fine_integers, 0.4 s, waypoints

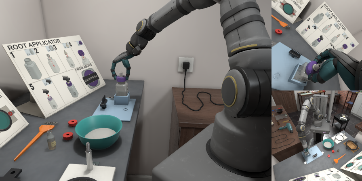R 557 -55 123, -1 0 -100, 92 40 -1, 35, tips 11 14 104, 20 62 105, 6 62 105. Base. Camera -40 439 357, 67 -65 -36, -70 -72 0
55708,-5492,12296,-17161,-26182,114,3527,1078,1408,10422,2043,6178,10534,575,6213,10547,0,0,0

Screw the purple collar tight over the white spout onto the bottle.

55701,-5481,12312,-27498,-15029,61,2136,1448,4151,9710,1840,4856,10221,530,4939,10182,23,2,-10
